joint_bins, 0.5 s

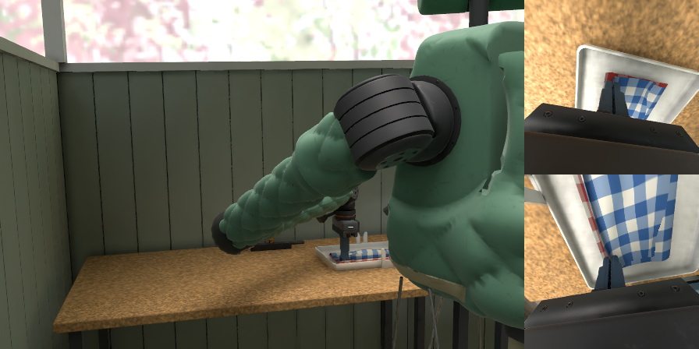R joints 39 80 -63 120 71 -74 -23, 555 -488 34, 0 1 -100, 90 -44 0, 2. L joints 61 1 -81 87 59 -95 -35, 659 -274 33, 1 0 -100, 90 -44 0, 2. Torso joints 730. Base. Camera -473 897 510, 79 -59 -13, -60 -80 -3

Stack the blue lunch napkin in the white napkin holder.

127 128 128 128 128 129 128 0 128 128 128 128 128 128 128 0 128 128 128 128
